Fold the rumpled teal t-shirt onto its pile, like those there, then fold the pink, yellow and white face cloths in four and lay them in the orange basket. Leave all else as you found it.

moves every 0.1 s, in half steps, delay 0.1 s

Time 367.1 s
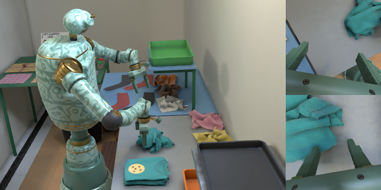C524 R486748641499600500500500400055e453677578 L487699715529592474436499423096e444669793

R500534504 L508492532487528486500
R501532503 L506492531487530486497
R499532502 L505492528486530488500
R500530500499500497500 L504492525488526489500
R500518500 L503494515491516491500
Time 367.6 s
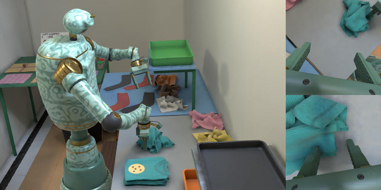C524 R486757642499600500500500400052e452681581 L488697723529585455417499444088e429666803

R500508500
hold
hold
hold
R498506499
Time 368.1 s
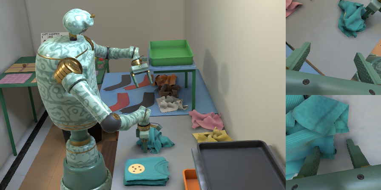C524 R486759642500600501500501400052e451682582 L488696725529582450413500450088e426665805

R498506499497500501491
hold
R499506502
hold
R499506497499500502492
hold
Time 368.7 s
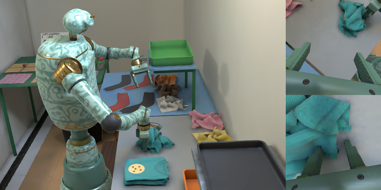C524 R486759643500600501500501400035e452682582 L489696725529582450413500450088e426665805

R499506497497500501491
hold
R499504497497500501490
hold
R498506499497500501492
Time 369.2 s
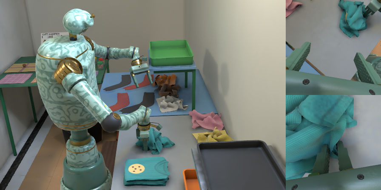C524 R486759643500600501500501400017e452682582 L489696725529582450413500450088e426665805

hold
R497504496500502500495
R497504496500502500495
R498506499
hold
